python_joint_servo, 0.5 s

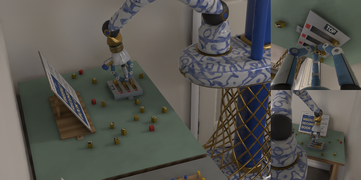R joints -25 51 -45 108 40 51 48, 450 -80 66, -20 -2 -98, 0 -100 2, 14, tips 0 -13 145, 14 6 146, -15 7 146. Torso joints 578. Base. Camera 915 1582 990, -25 -83 -50, -95 32 -5
arm.servo_j([-0.433, 0.893, -0.789, 1.889, 0.701, 0.893, 0.835])
arm.gripper.move(0.014)
arm.move_thumb(0.000, -0.013, 0.145)
arm.move_index(0.014, 0.006, 0.146)
arm.move_middle(-0.015, 0.007, 0.146)
torso.move(0.578)
base.move(0.000, 0.000, 0.000)

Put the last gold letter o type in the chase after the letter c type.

arm.servo_j([-0.427, 0.902, -0.791, 1.878, 0.697, 0.900, 0.839])
arm.gripper.move(0.000)
arm.move_index(0.010, 0.005, 0.144)
arm.move_middle(-0.011, 0.006, 0.145)
